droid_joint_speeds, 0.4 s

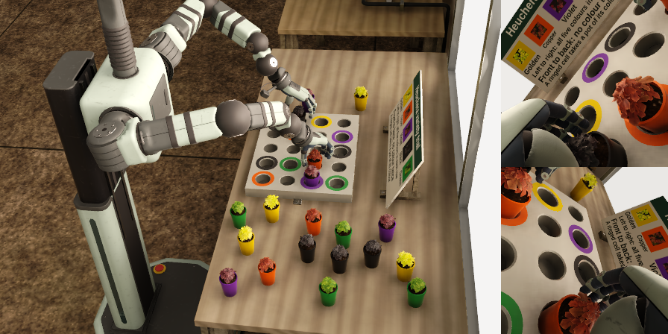R joints 101 -11 53 74 28 6 -43, 522 151 65, 1 0 -100, 71 70 0, 63, tips 13 1 105, 18 77 105, 3 77 106, -10 74 103. L joints 118 81 41 117 35 24 -66, 451 367 64, 0 0 -100, -100 0 0, 63, tips 13 -1 105, 18 -77 106, 3 -76 105, -11 -74 103. Torso joints 742. Base. Camera 692 -1399 1370, -18 74 -65, 98 17 -8

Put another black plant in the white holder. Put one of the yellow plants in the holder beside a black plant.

[0.34, 0.49, 0.10, 0.61, 0.14, 0.07, 0.11, 0.19, 0.000, 0.000, 0.000, 0.000, 0.000, 0.000, 0.000, 0.000, 0.000, 0.000, 0.000, 0.000, 0.27, 0.14, 0.13, -0.09, 0.39, -0.20, 0.00, 0.18, 0.000, -0.002, 0.000, 0.000, 0.000, 0.000, 0.000, 0.000, 0.000, 0.000, -0.001, -0.002, 0.006, 0.000, 0.000, 0.000]
